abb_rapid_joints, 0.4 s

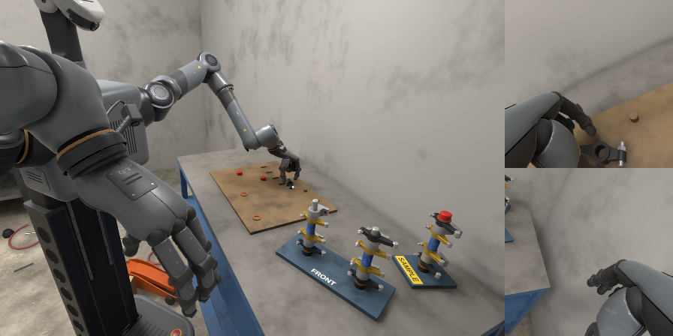R joints 58 88 -32 105 -98 79 -146, 549 -258 332, 0 0 -100, 100 0 0, 96, tips 17 -13 122, 29 106 123, 6 107 125, -18 107 121. L joints 47 111 -91 118 36 -42 122, 454 548 48, 11 -10 -99, -48 -88 4, 22, tips 17 -20 123, 26 -73 125, 6 -44 75, -13 -40 67. Torso joints 688. Base. Camera 744 -440 586, -38 81 -44, 90 44 3
T_ROB_R: MoveAbsJ [57.8,87.6,-31.5,105.4,-98.1,79.3,-146.4], vmax, fine, tool0;
T_ROB_R: g_MoveTo 96.0;
T_ROB_R: Set_thumb [16.8,-12.7,121.9];
T_ROB_R: Set_index [29.1,106.0,123.5];
T_ROB_R: Set_middle [5.6,107.0,124.6];
T_ROB_R: Set_ring [-18.0,106.8,121.1];
T_ROB_L: MoveAbsJ [46.6,111.3,-91.0,118.2,35.8,-41.5,122.5], vmax, fine, tool0;
T_ROB_L: g_MoveTo 22.1;
T_ROB_L: Set_thumb [16.9,-19.8,123.3];
T_ROB_L: Set_index [25.9,-73.2,124.7];
T_ROB_L: Set_middle [5.6,-43.6,74.6];
T_ROB_L: Set_ring [-13.1,-40.4,66.5];
Set_torso [687.9];
Set_base [0.0,0.0,0.0];

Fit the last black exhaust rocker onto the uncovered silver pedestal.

T_ROB_R: MoveAbsJ [57.9,87.5,-31.6,105.3,-98.1,79.3,-146.4], vmax, fine, tool0;
T_ROB_L: MoveAbsJ [45.2,108.2,-91.5,115.8,32.8,-41.1,125.4], vmax, fine, tool0;
T_ROB_L: g_MoveTo 22.6;
T_ROB_L: Set_thumb [17.1,-19.8,123.3];
T_ROB_L: Set_index [26.6,-73.2,124.3];
T_ROB_L: Set_middle [5.6,-43.5,74.6];
T_ROB_L: Set_ring [-13.2,-40.4,66.6];
